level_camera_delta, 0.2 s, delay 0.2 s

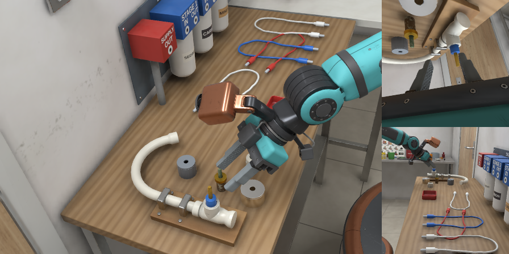R -1 641 563, -72 68 -16, 21 0 -98, 50. Camera 755, -8 67 74, 99 11 0

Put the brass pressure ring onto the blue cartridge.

R520535563500512499500
